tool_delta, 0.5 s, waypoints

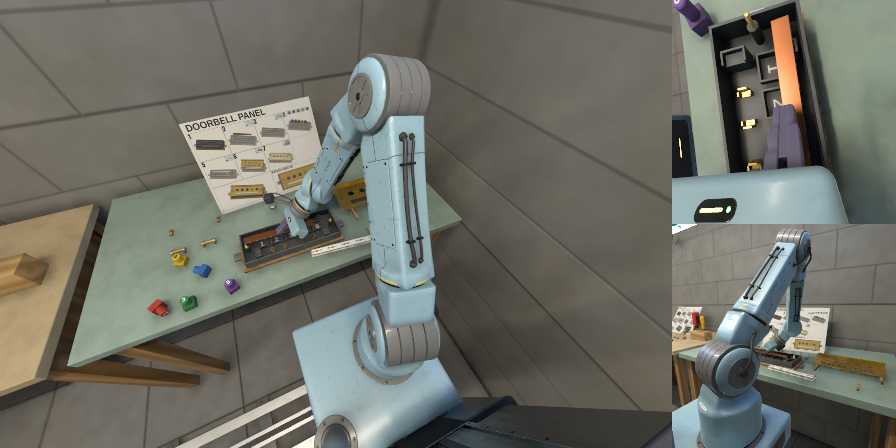R -174 567 414, -66 70 -27, -37 1 93, 0. Base. Camera 613, 0 79 61, 100 0 0

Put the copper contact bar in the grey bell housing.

R499497501500500500500 B500500500
